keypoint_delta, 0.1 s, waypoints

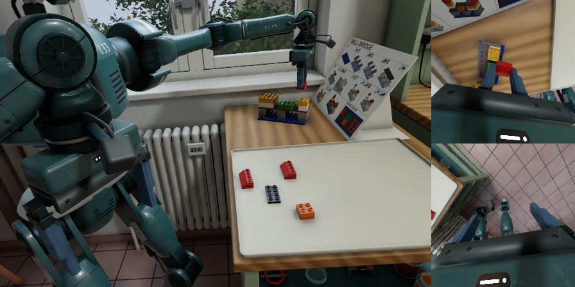R -148 239 253, 0 100 0, -53 0 -85, 110. L 283 302 974, 0 100 -1, -50 -1 -87, 30. Base. Camera 1315, -4 47 88, 100 9 0

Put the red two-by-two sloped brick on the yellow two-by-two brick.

R500500500 L517512519517501528487499476 B500500500
